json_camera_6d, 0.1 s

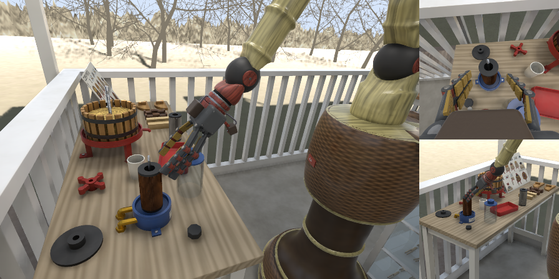R -107 52 567, -66 73 14, -32 -45 84, 89. Camera 492, 6 -89 -45
{"arm": {"position": [-0.107, 0.052, 0.567], "rotation": [-0.675, -0.512, -0.532, -0.321, -0.446, 0.836], "gripper": 0.089}}

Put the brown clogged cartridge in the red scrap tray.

{"arm": {"position": [-0.128, 0.074, 0.570], "rotation": [-0.673, -0.508, -0.538, -0.329, -0.446, 0.833], "gripper": 0.089}}
